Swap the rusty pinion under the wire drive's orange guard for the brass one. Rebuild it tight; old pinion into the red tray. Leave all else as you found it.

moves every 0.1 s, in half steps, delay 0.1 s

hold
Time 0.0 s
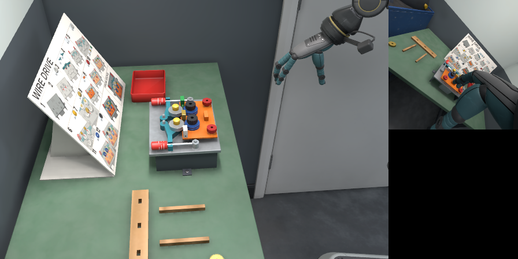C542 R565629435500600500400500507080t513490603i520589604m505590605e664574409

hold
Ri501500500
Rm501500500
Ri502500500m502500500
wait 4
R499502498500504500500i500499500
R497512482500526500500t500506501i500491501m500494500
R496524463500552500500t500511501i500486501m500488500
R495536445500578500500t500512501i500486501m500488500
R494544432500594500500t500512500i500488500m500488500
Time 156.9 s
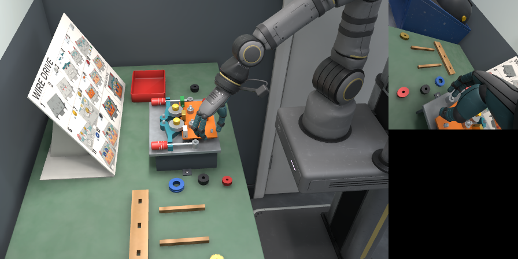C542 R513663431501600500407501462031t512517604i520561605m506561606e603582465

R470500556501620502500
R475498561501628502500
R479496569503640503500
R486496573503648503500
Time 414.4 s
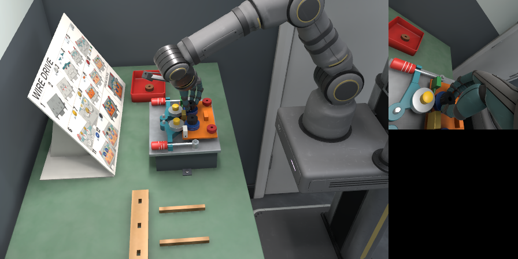C542 R502665459500600500549500587021t513523605i520557605m505556605e562594458

Rt504517495i498491498m500493498
R497498503500492500500t501507498i499497499m500497499
R497492503500452500500t500499500i500501500m500501500
R497486503500406500500t500499500m500501500
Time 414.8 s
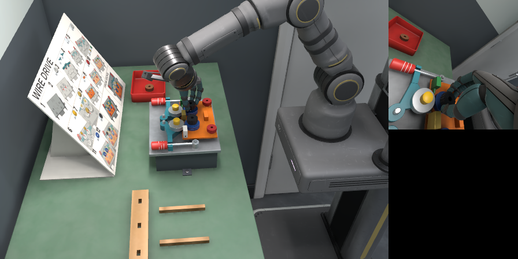C542 R502665460500600500548500588022t512522605i520558605m505557605e563593458

R499484504500368500500t500498500i501502500m500502500
R499488502500350500500t500498500i500502500m500502500
R502494501502342501500t500495500i500504500m500504500
R502498501502340501500
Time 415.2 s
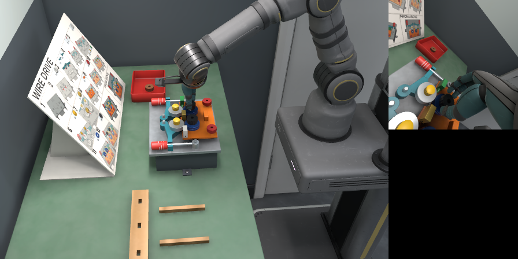C542 R501663460500600499485501599028t513519605i520560605m505559605e578585460

R502498499502340501500
R502498501500344500500t500499500m501501500
R502498501499362502500
R499496502499384504500
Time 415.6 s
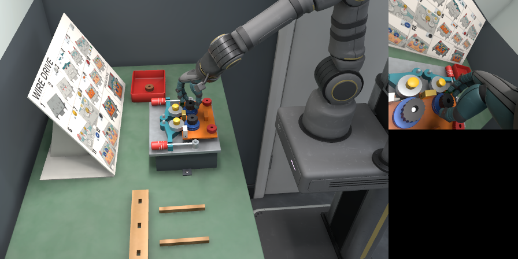C542 R502663460502600499416502554034t512516605i520562605m505562605e595582462

R497496503501400504500
R495496503501408504500
R495498505499412504500
R495498505499414504500
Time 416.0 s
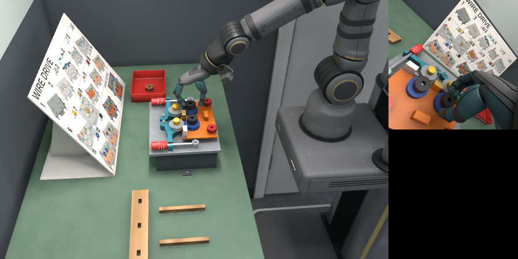C542 R502663459502600500400502502034t512516605i520562605m506562605e598582465

R495496503499412504500
R496498501499400502500
R496496499499378502500
R494496498497358503500
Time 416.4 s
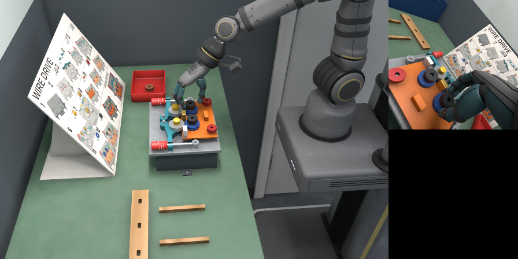C542 R502663460502600501411502455034t512516605i520562605m506562605e592582466

R494496498497346503500
R496496499495340503500
R498498501496338501500
R499500502496338499500
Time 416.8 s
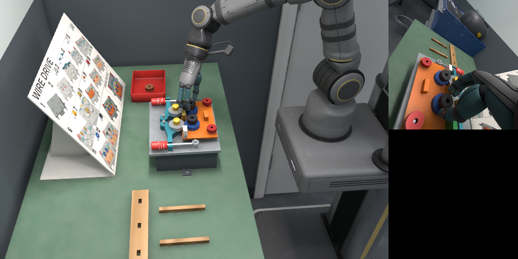C542 R501663460500600501470501405034t512516605i520562605m506562605e573587463

R501502502497338497500
R501502502499338498500
R501502502499338498500
R499504502499366498500
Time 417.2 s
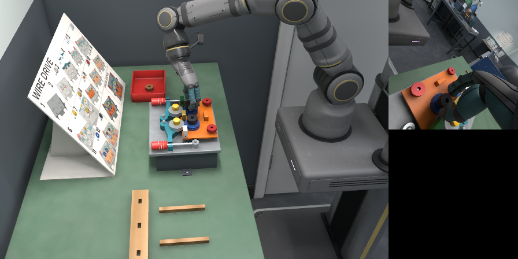C542 R501663460499600500553501415034t512516605i520562605m506562605e557597462

R500510500499412498500
R500514500
R500510500500482500500
R499506502
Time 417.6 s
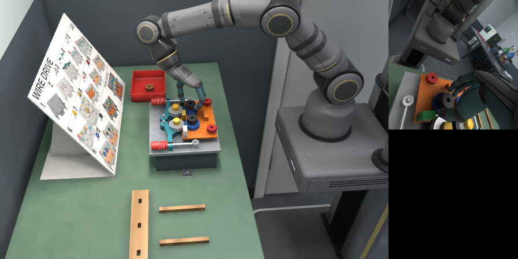C542 R501664460500600499586499450034t512516605i520562605m506562605e552601460

hold
hold
hold
Rt500507500i500496500m500495500
hold
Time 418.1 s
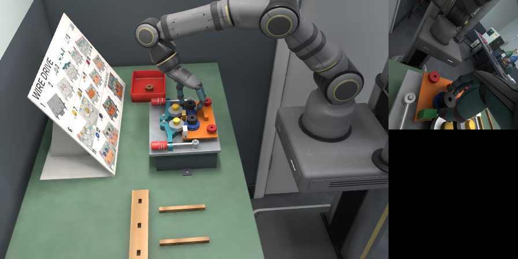C542 R501665460500600500587500451032t513517605i520562605m506562605e552601460

Ri500496500m500495500
Ri500496500m500495500
Rt500500499i500496500m500499500
R502500501500508500500t500502499i499500500
R500500500500548500500t501510497i499497499m499496498
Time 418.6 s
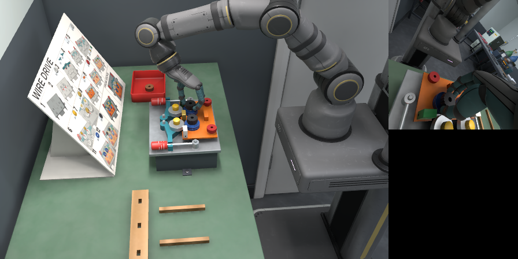C542 R501665460500600500587500451025t512520605i520557605m506558606e552601460

R499500502500594500500t502519495i499494498m499492497
R499498502500630500500t503523493i499491498m499490496
R502498501500650500500e572444510
R502498501498658499500
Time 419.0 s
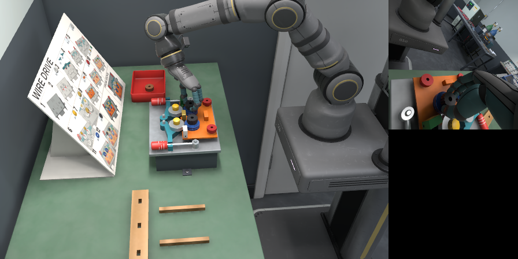C542 R501665460499600501547501412021t512523604i520557605m505556605e559595463

R502498501498662499500i499491497
R502498501498662499500
R502498501498662499500
R502498501498662499500
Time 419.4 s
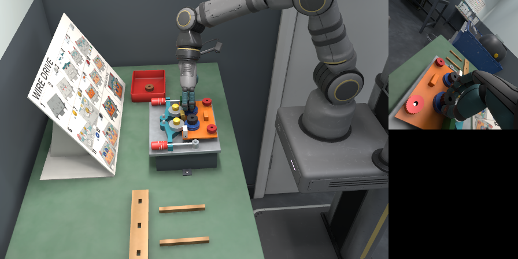C542 R501665460500600501465501406021t511522604i520556605m505555605e575586463

R502500501498660499500
R502498499498640501500
R501498498499616504500
R501498498499596504500
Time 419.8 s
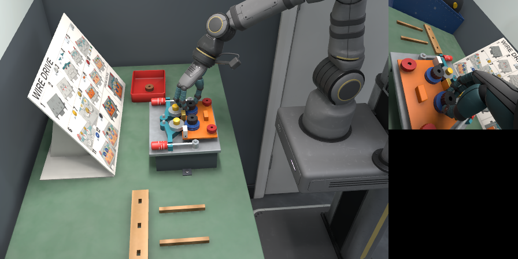C542 R502665460502600500409502458021t511524604i521558605m504556605e593582466

R499498498501586504500
R499498498499582504500
R497498497499582502500
R497498497499580502500
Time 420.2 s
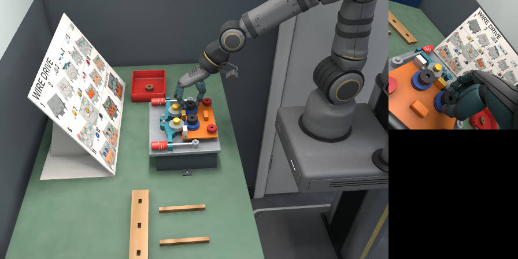C542 R502665460501600499400501502021t511524604i521558605m504557605e597582465

R497498497501586502500
R496498499503602503500
R496498499503622503500t505519494i498489497
R494496500503640503500
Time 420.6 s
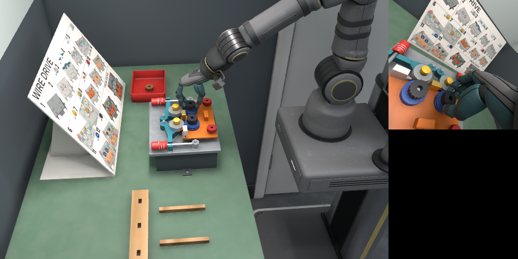C542 R502665460502600499414502551021t511524604i521558605m505557605e594582462

R494498500503652503500
R494498500503658503500
R496498501504662501500
R496498501504662499500
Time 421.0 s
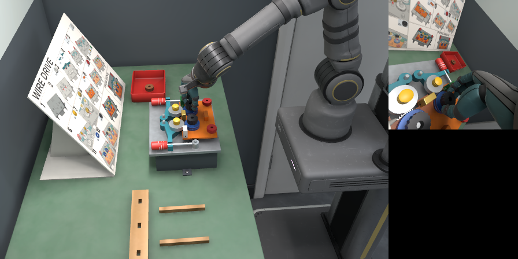C542 R502665460500600498478501598021t511523604i520557605m504556605e577586460

R498498501504656499500
R498498501502618499500
R498498501502572499500
hold
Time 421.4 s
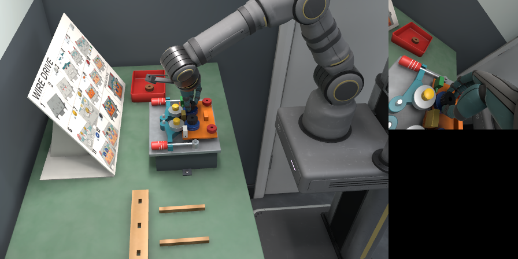C542 R502665460500600500545500589021t511523604i520557605m504556605e563593458

hold
hold
hold
Rt504517495i498492498m501493498
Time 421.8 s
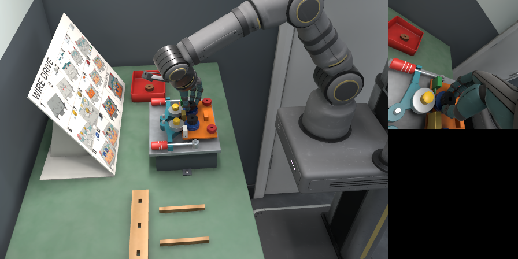C542 R502665460500600500550500587021t511523604i520557605m504556605e562594458

R497496503500492500500t502507498i499497499m500497499
R497490503500452500500t500499500i500501500m500501500
R497484503500406500500t500499500
R499482504500366500500t500498500i500502500m500501500
R500486500502348501500t500498500i500502500m500502500
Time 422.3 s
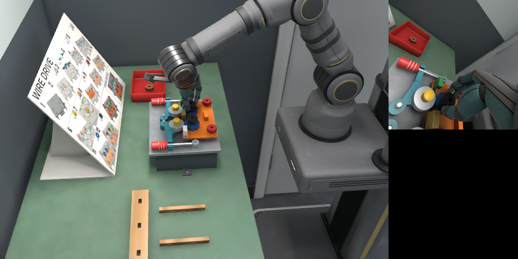C542 R501664460500600499525501597025t511520605i520558605m504558605e569589458

R502492501502340501500t500497500i500504500m500504500
R502498501502340501500t500497500i500502500m500503500
R502500501502346501500t500497500
R502500499502354501500t501498500
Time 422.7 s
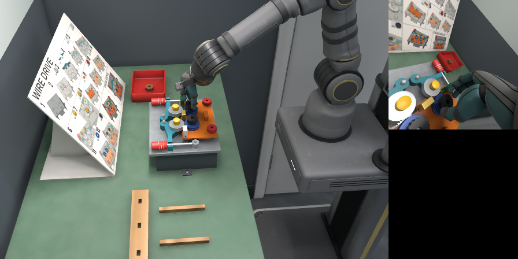C542 R501663460500600499444501583031t511517605i520561605m504561605e588583461

R502498501500368500500m501501500
R499496502499386502500t501500500i500501500
R497496503499402504500
R495496503499412504500
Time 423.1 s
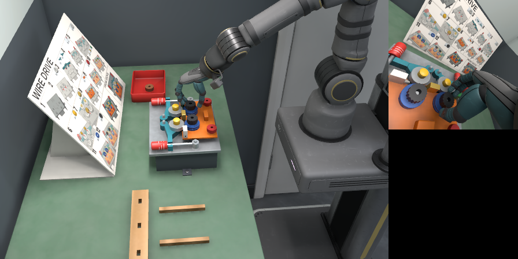C542 R502663459502600500404502528033t512516605i520562605m505562605e598582463

R495498503499414504500
R495496503499414502500
R495496503499412504500
R496498501499406502500
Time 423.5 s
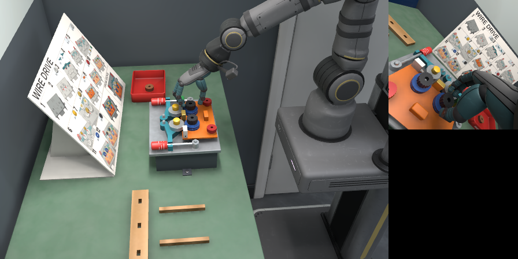C542 R502663460502600500401502483033t512516605i520562605m505562605e597582466

R496498501499386504500
R496496499499366504500
R494496500497350503500
R496496499495340503500
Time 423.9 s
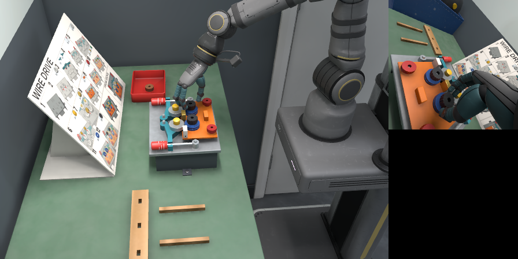C542 R502663460501600501428502430033t512516605i520562605m505562605e585584464

R498498499496338501500
R500502500496348499500
R501510502496390499500
R501516502
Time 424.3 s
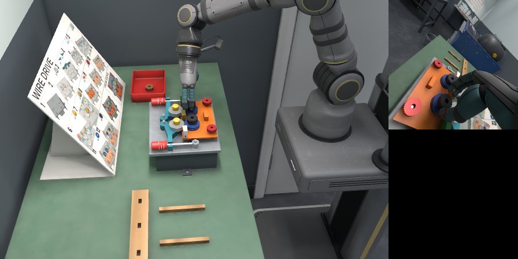C542 R501663460499600501503501400033t512516605i520562605m505562605e566591462

R501514502498472499500
hold
R500504500
hold
